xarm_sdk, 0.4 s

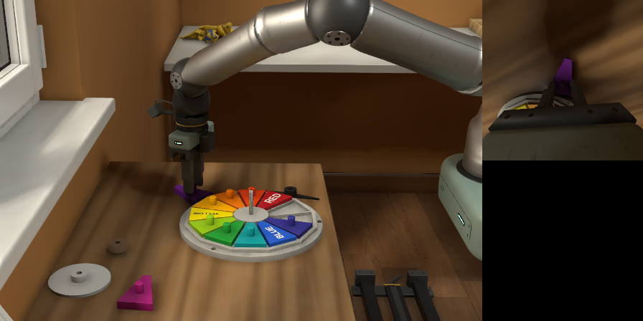R 630 -89 34, 0 0 -100, -38 -92 0, 31. Base. Camera 500 1226 603, 2 -93 -37, -100 -3 0
arm.set_servo_cartesian([630.0, -88.5, 34.0, -180.0, 0.2, -22.3])
arm.set_gripper_position(237)
base.move(0.0, 0.0, 0.0)

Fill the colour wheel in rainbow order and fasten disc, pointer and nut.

arm.set_servo_cartesian([629.9, -88.0, 28.3, -179.9, 0.2, -22.3])
